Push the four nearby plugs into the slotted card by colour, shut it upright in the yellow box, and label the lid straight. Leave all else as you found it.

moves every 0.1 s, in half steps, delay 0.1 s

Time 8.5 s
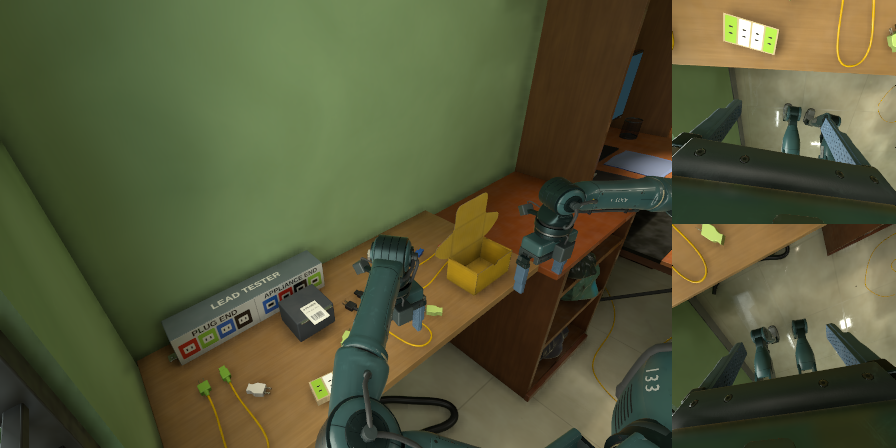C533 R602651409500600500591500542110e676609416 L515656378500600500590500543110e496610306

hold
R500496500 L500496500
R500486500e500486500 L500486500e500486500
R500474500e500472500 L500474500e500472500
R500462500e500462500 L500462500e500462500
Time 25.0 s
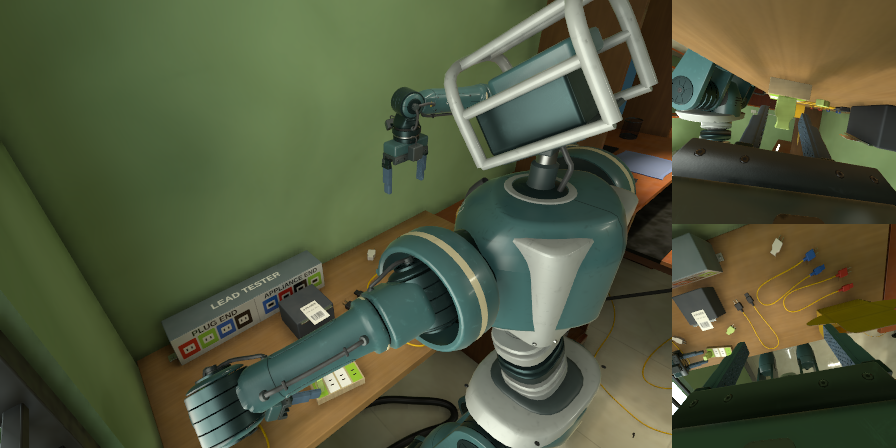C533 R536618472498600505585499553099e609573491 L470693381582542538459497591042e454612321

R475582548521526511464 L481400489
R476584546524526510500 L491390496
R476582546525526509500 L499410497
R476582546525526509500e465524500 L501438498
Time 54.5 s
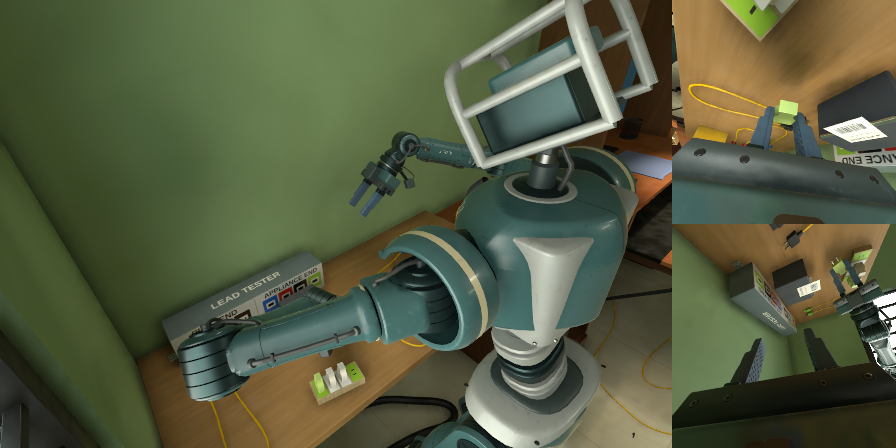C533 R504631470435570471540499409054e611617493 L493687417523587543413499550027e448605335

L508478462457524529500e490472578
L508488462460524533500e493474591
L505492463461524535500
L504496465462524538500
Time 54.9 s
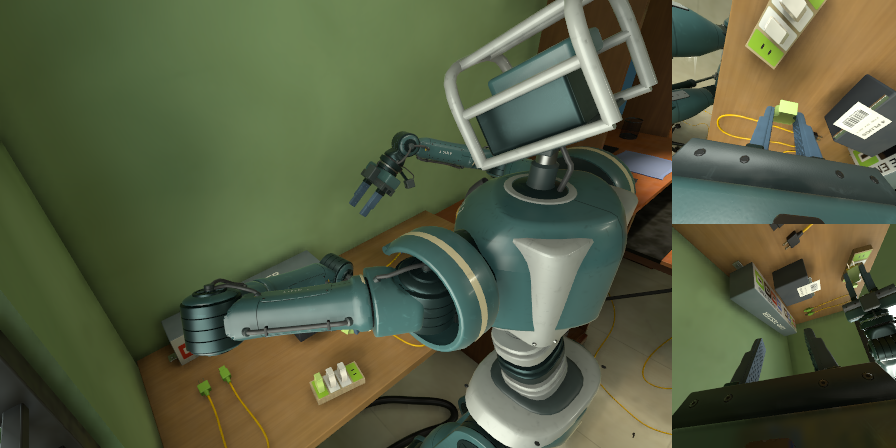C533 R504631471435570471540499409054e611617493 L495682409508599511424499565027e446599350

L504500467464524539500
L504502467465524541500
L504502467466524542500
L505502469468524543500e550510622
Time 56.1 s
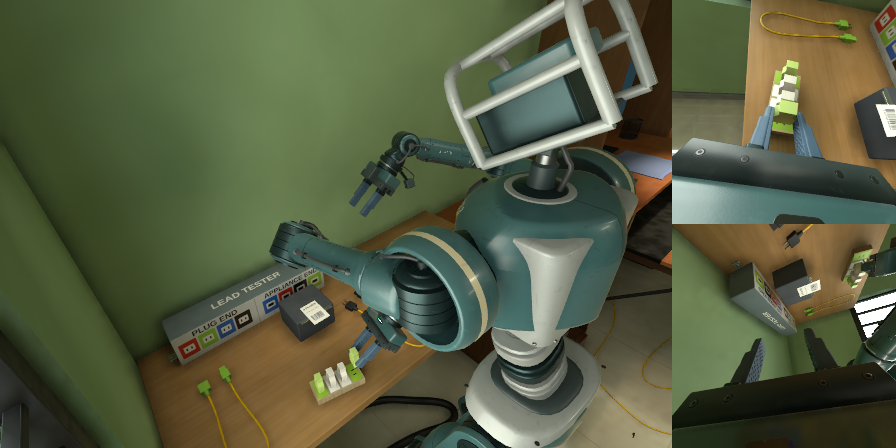C533 R504631471435570471540499409054e611617493 L494690391432567470460500592027e469611406

L500506500500500500500
hold
hold
L499502502500498500500
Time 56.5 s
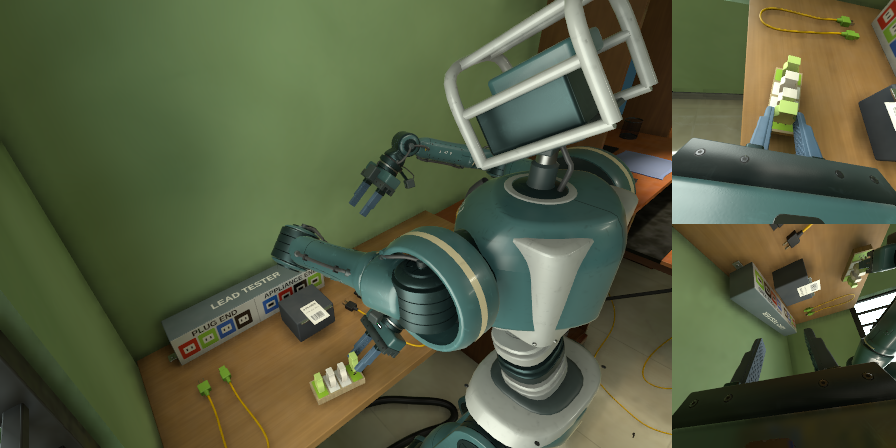C533 R504631471435570471540499409054e611617493 L494692391432567471460500592027e470613406

L500504504
L501502503498498499500
hold
hold
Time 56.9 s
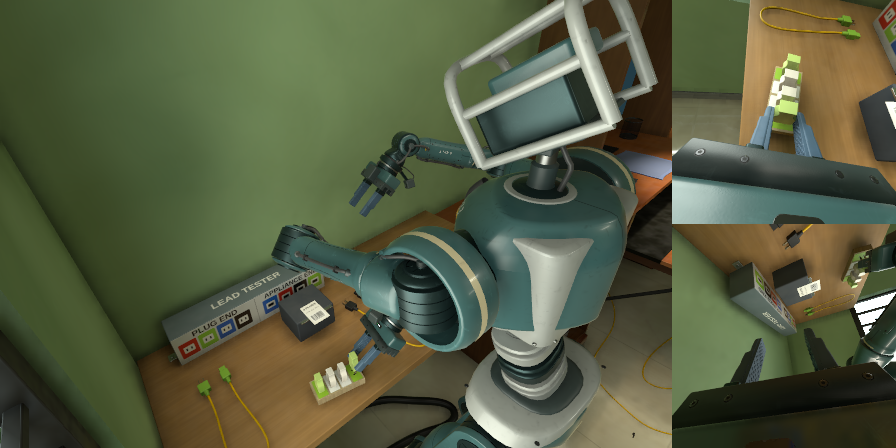C533 R504631471435570471540499409054e611617493 L494693392432567470459500591027e470613406

hold
L499500502
L499500502502500501500
hold
hold
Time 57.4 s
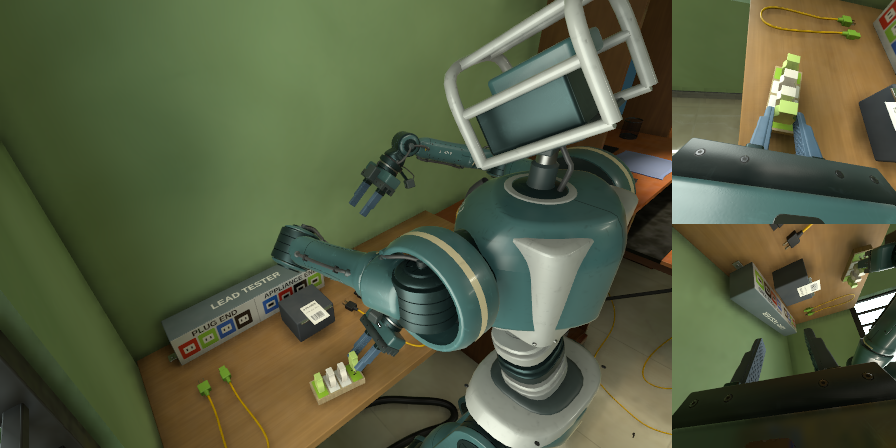C533 R504631471435570471540499409054e611617493 L494693392432567470459500591027e470613406

hold
L500502500497500501500
L500504500
L500506500
L500510500
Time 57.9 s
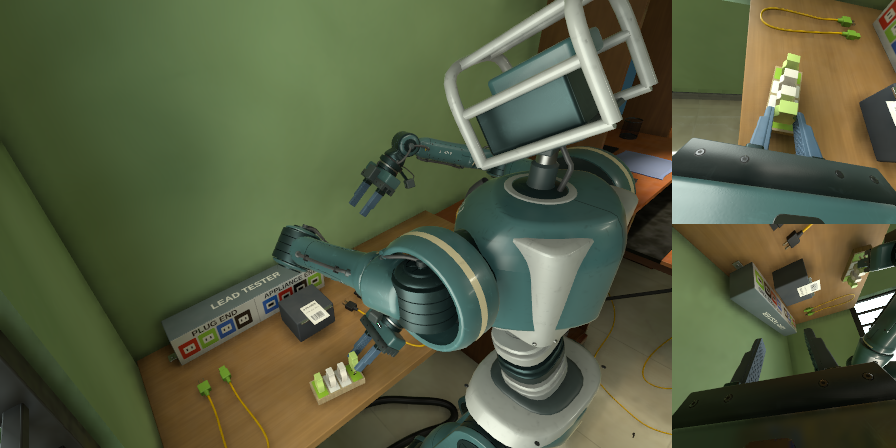C533 R504631471435570471540499409054e611617493 L494693392432566469459500591027e470614406

L500512500
L500512500
L500512500
L500510500
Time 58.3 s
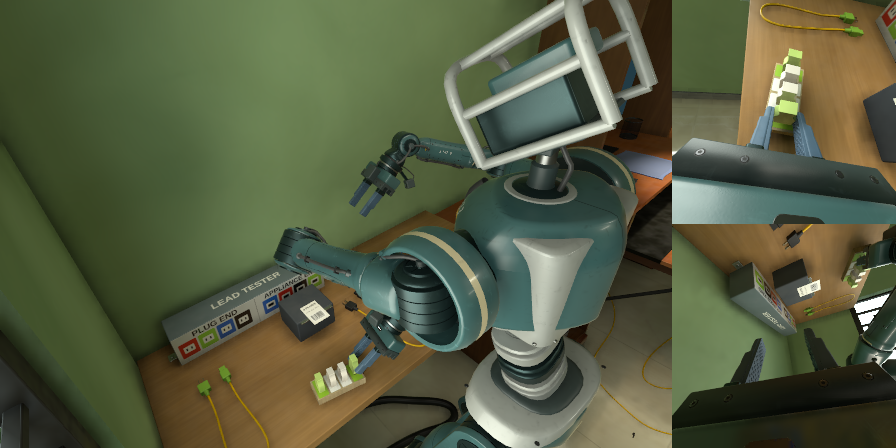C533 R504631471435570471540499409054e611617493 L494696392432566469459500591027e471615406

L500510500
L500510500
L500508500
hold
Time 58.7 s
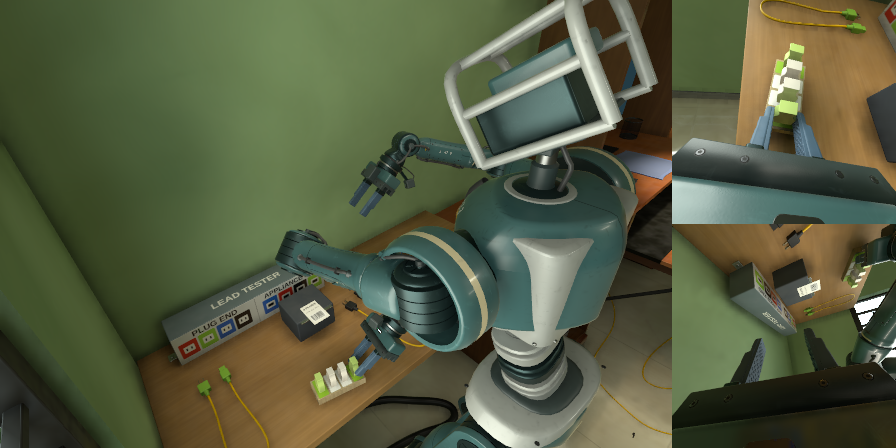C533 R504631471435570471540499409054e611617493 L494698392432566469459500591027e471617406

hold
L500500500
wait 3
L500500500500500500515
hold
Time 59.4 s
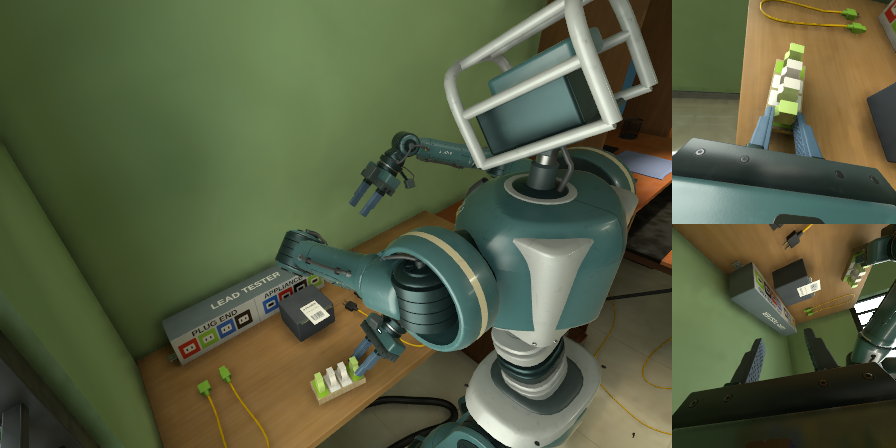C533 R504631471435570471540499409054e611617493 L494698392432566469459500591027e471617406

hold
hold
hold
hold
L509484504
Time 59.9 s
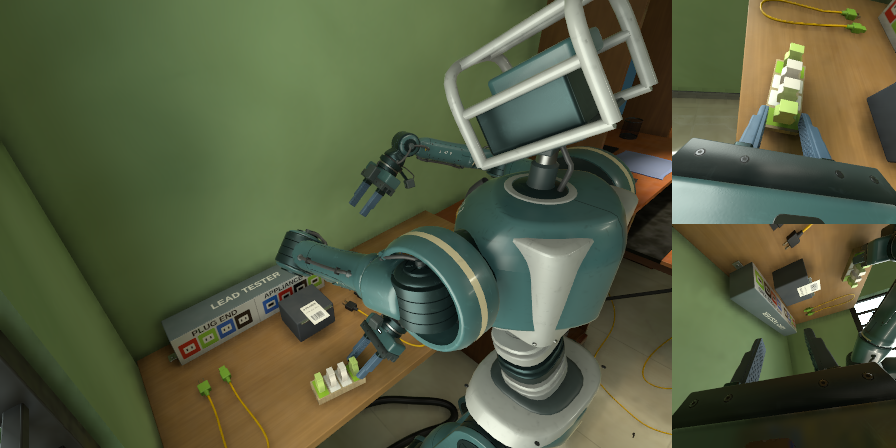C533 R504631471435570471540499409054e611617493 L494698392432566469459500591042e471617406

L520464509
L524444510501500498500
L525434509500498496536e501450513
L517436501497496488500
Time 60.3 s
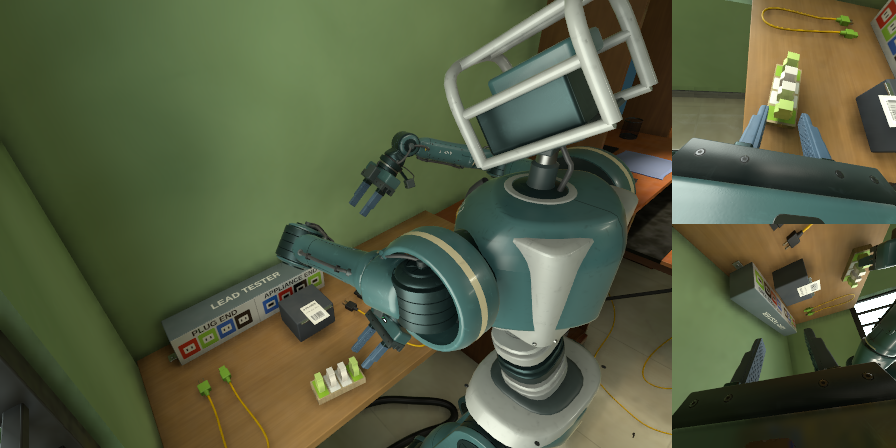C533 R504631471435570471540499409054e611617493 L498689394433567469459501591042e472613408

L509446495496494479500
L500464489495492465500
L497482486498490455500
L494494484502490451500
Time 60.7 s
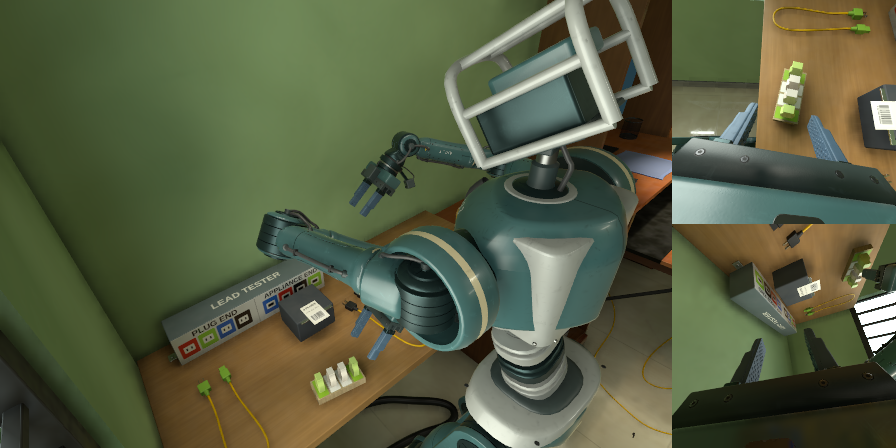C533 R504631471435570471540499409054e611617493 L500679393449578464456512589074e464602402

L490500487506490450500
L485502489514492454500
L478504490521494457500
L466508492527496464500
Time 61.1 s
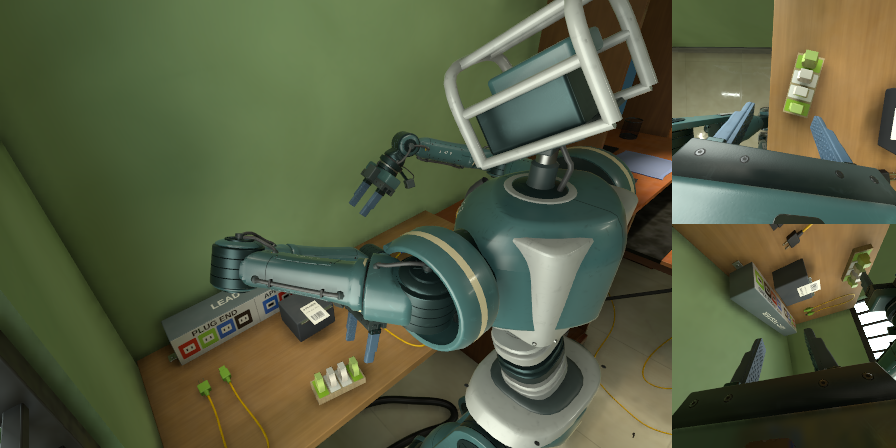C533 R504631471435570471540499409054e611617493 L497679390483593469456521587078e450597375

L455514494532498472500
Re500502500 L449526491532500486500e509524343
L448536488531502494500
L461534490520502498500
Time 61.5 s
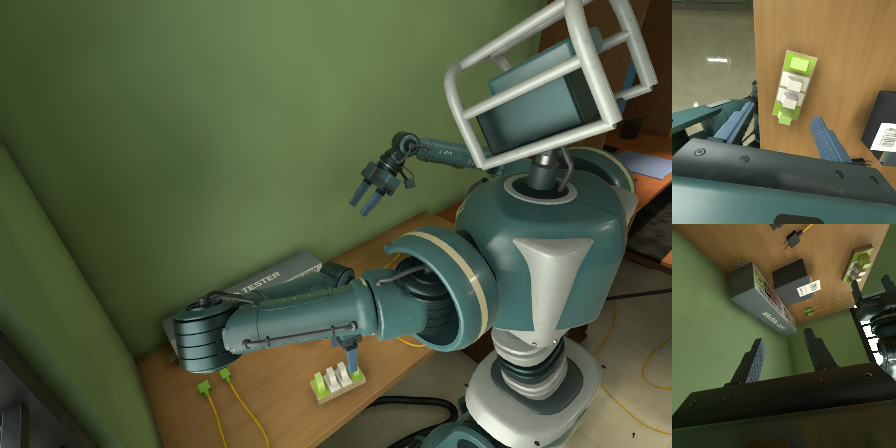C533 R504631470435570471540499409054e611617493 L488683388500600492458508590078e447599339

L476526494511502500500e514514458
L489514500506500502500e507512483
Le502506494
hold
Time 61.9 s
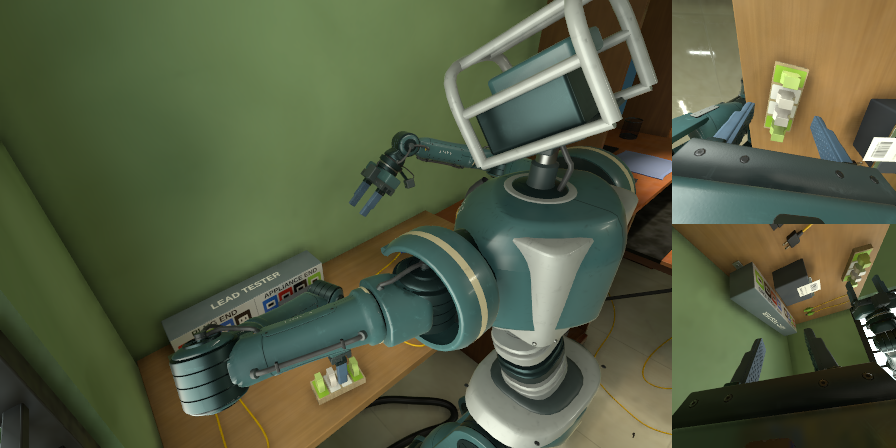C533 R504631471435570471540499409054e611617493 L483687387500600500459500591078e450602327

L500500500
L500504500
L502520501
L502538501
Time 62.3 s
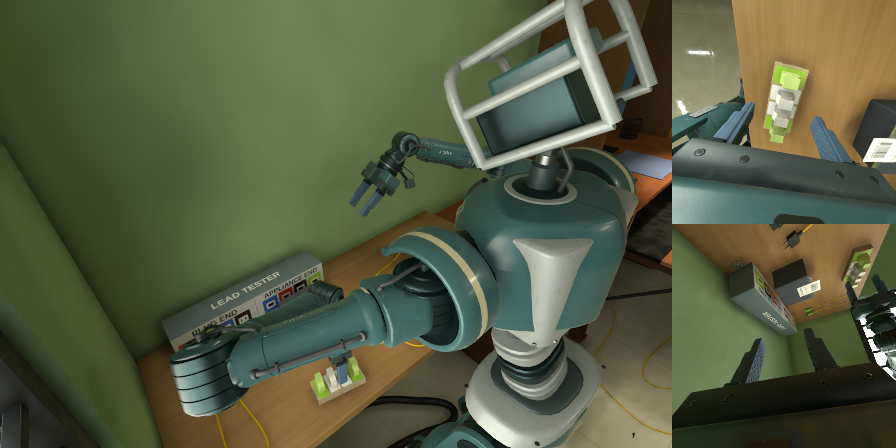C533 R504631471435570471540499409054e611617493 L483688387500600500459500591078e450602327

L502556501
L502566501
L502554501500502500500
L502536501e500522511
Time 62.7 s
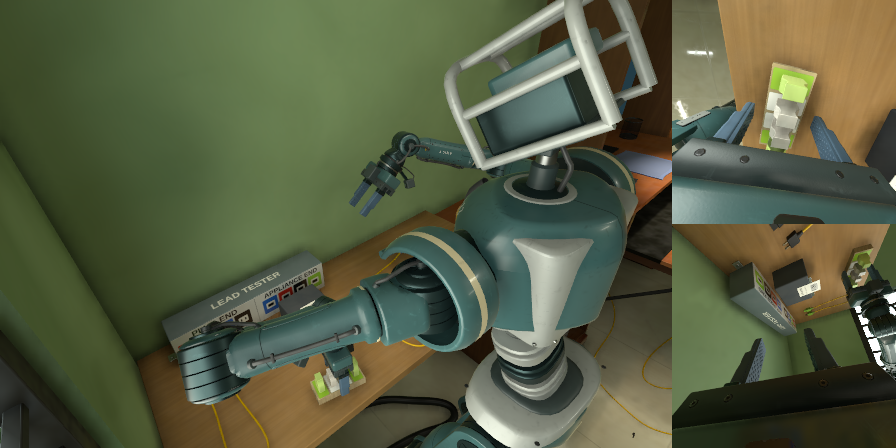C533 R504631471435570471540499409054e611617493 L484701387500600500459500591078e449606333

L502518501
hold
L500500500
hold
L500500500500500500496
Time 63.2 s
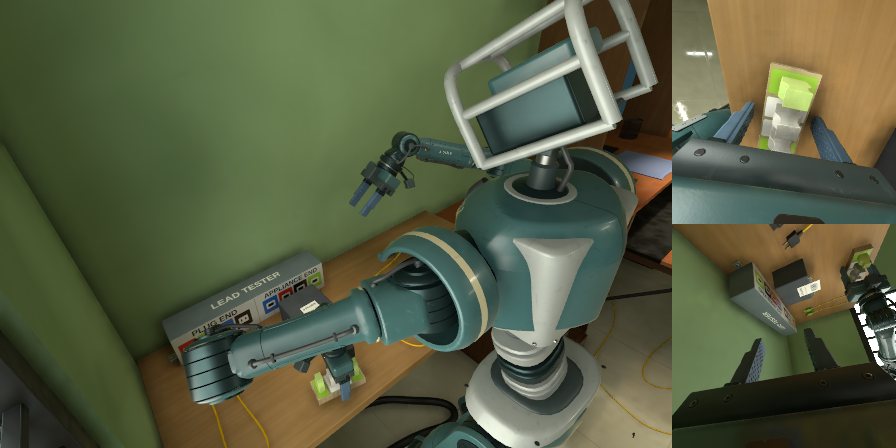C533 R504631471435570471540499409054e611617493 L484704387500600500460500592078e449609334

L500498500
L501498498500498500496
hold
L498500499501500498496
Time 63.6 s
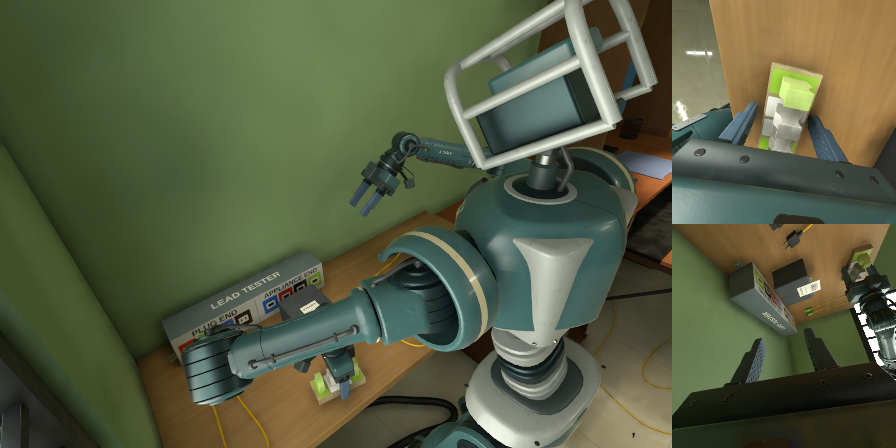C533 R504631471435570471540499409054e611617493 L484704387500600500459500591071e449609334

hold
L500500500500500500496
hold
L502500501500500500496
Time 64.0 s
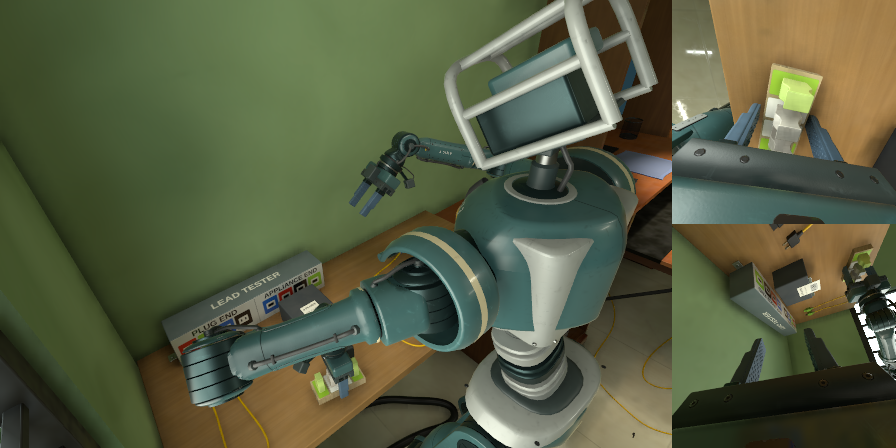C533 R504631471435570471540499409054e611617493 L484704387500600500459500591063e449609334

hold
L500500500500500500496
hold
L500500500500500500496
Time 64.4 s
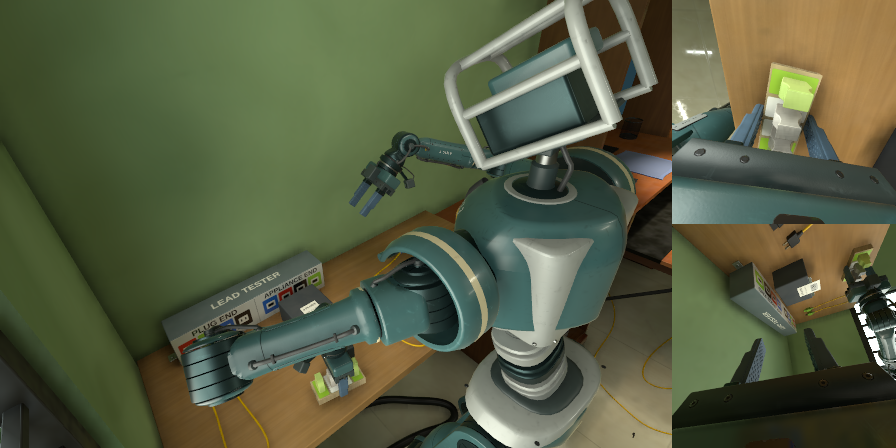C533 R504631471435570471540499409054e611617493 L484704387500600500459500591055e449609334

hold
hold
L500468500
L500432500500500500496
L498400499
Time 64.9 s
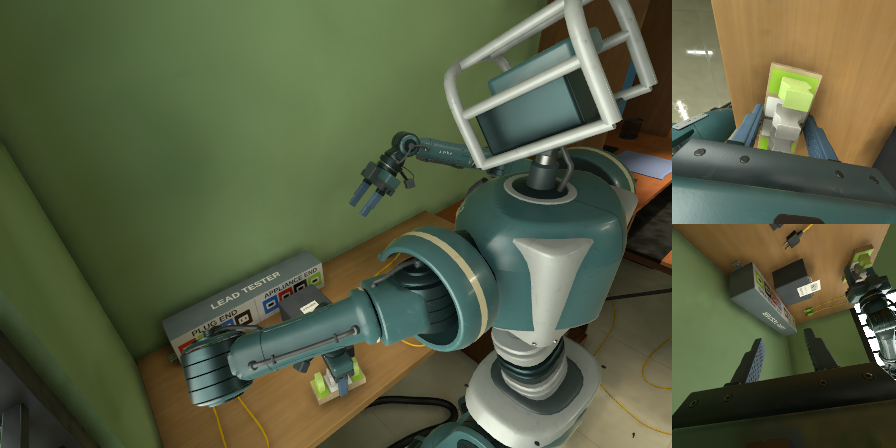C533 R503631471435570471540499409054e611617493 L484701387500600500459500591053e449608333

L501386498
L502404496
L501436498
L500468500
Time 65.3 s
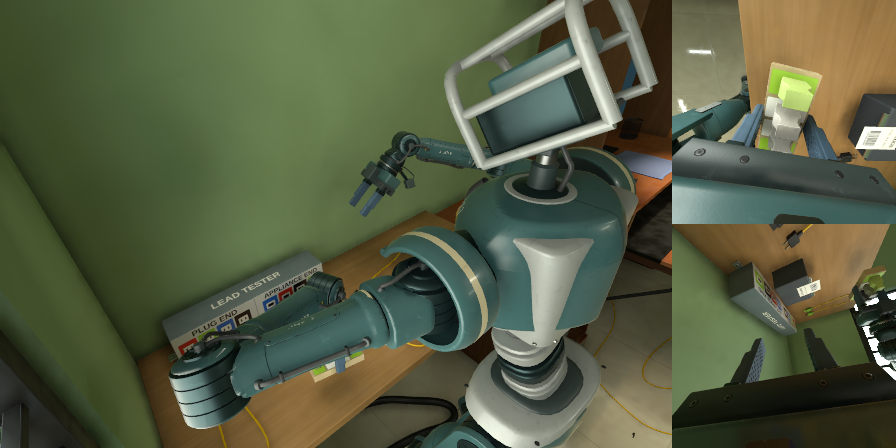C533 R504631470435570471540499409054e611617493 L484680387500600500459500591053e452602323

L500490500
hold
hold
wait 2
B498498500
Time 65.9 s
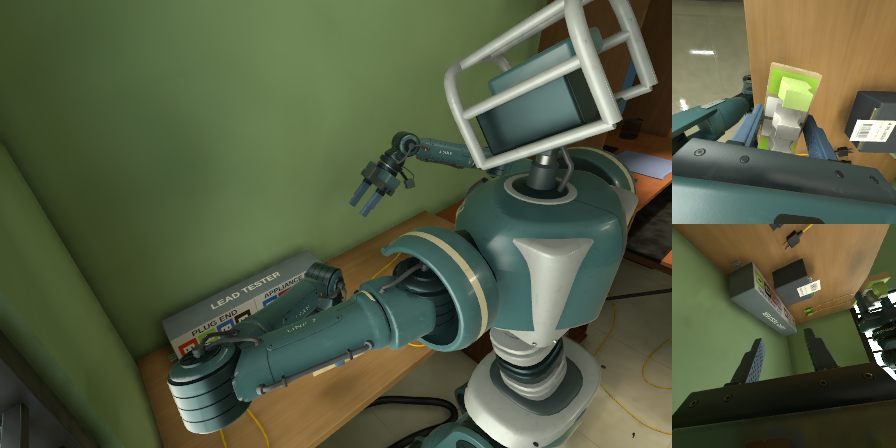C533 R504631471435570471540499409054e611617493 L484676387500600500459500591053e452601322

B495493500
B491488500
B488483500
B485479501
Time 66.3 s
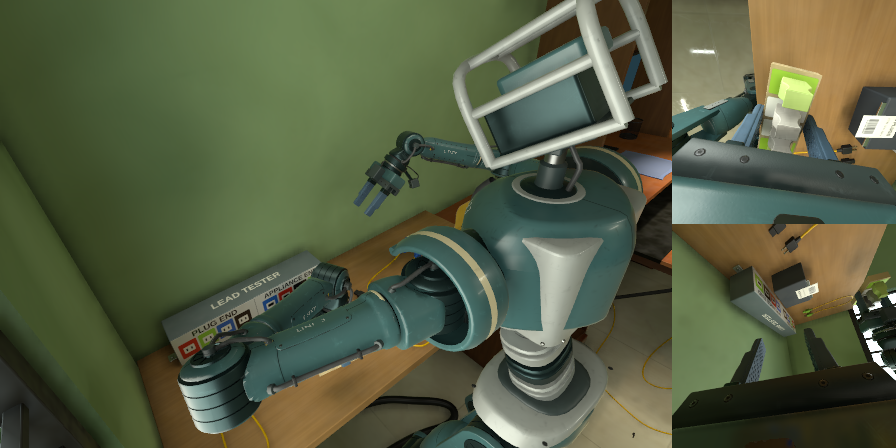C533 R508631470435570471540499409054e614617493 L488676387500600500459500591053e456601321

B482475501
B479471501
B478469500
B476466500
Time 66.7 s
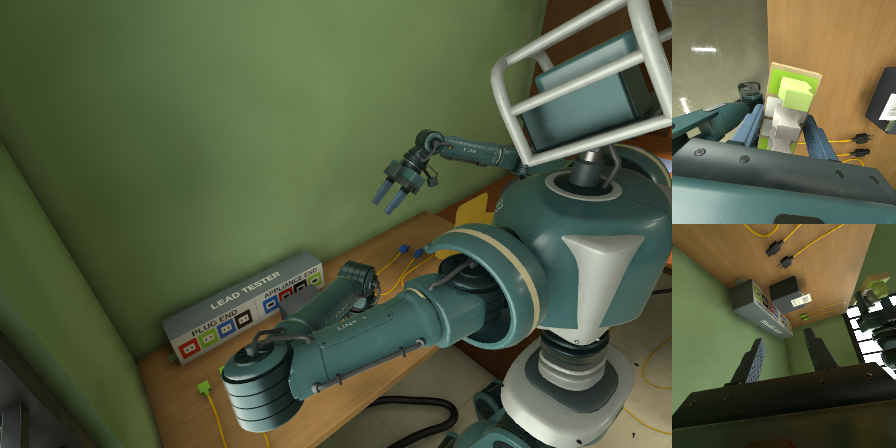C533 R522631470435570471541499409054e627617493 L502676386500600500459500591053e469601321

B474464501
B473463501
B473463501
B474463501
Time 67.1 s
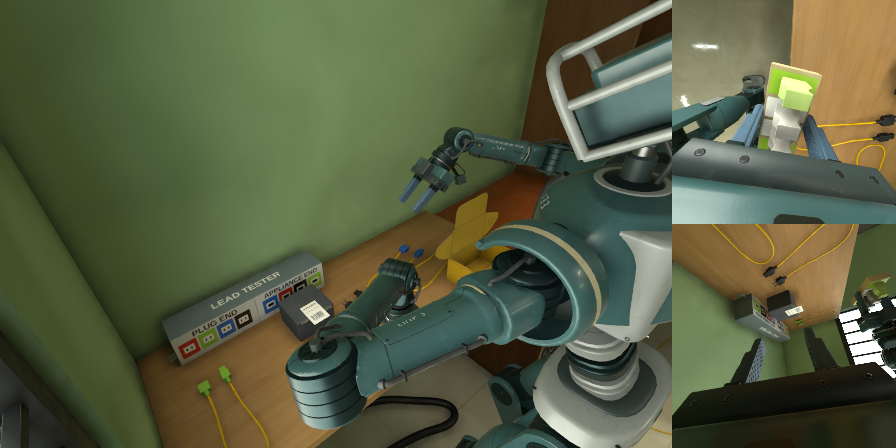C533 R539631470435570471541499409054e645617493 L519676386500600500459500591053e488601321

B475464501
B476466500
B477469500
B479471501
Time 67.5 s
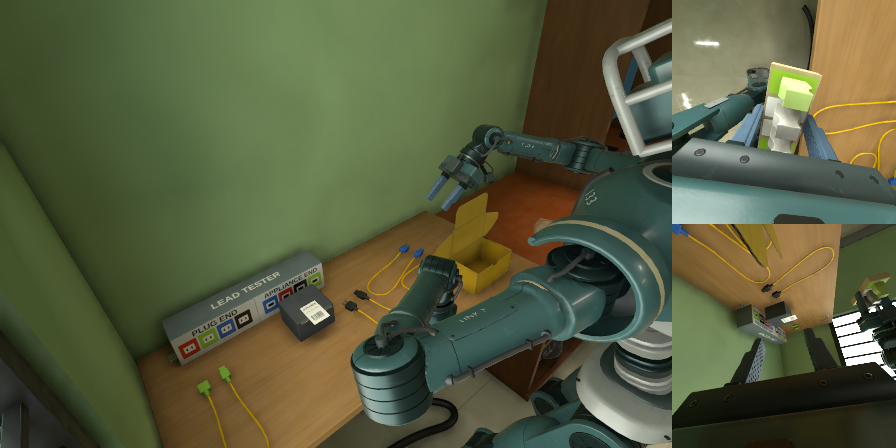C533 R560631470435570470541499409054e665617493 L541676386500600500458500591053e507601321

B481474501
B484478500
B487482500
B491487500
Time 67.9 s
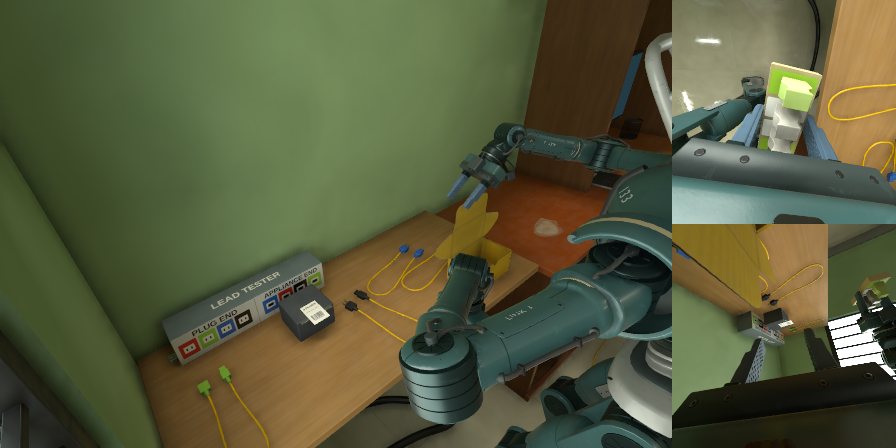C533 R573631470435570470541499409054e679617493 L554675386500600500458500591053e522601320

B494492500
hold
hold
hold
